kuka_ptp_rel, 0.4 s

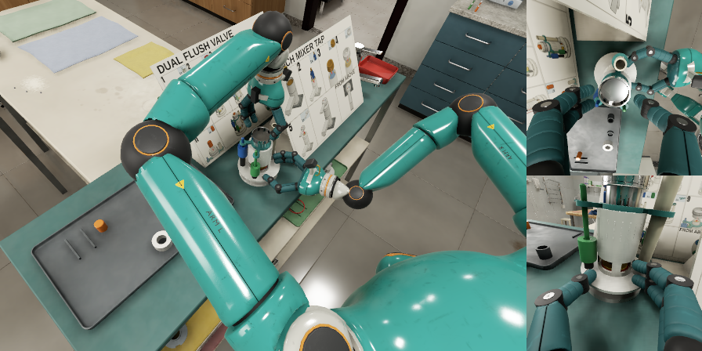R joints 114 38 -112 117 160 60 25, 521 111 45, 69 69 -22, 72 -68 15, 50, tips 0 -34 146, 12 33 147, -12 33 147. L joints 121 56 -74 83 -77 99 -93, 555 143 176, 2 1 -100, -85 -53 -2, 55, tips 0 36 145, 12 -36 147, -12 -35 146. Torso joints 408. Base. Camera 74 313 666, 56 -22 -80, -28 -96 6

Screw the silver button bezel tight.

R: GRIP(51.8)
R: SET_middle({middle_x 0.0, middle_y 0.9, middle_z -1.6})
L: PTP_REL {A1 -1.83, A2 -0.13, A3 -0.20, A4 0.59, A5 -0.36, A6 -1.36, A7 0.10}
L: GRIP(55.3)
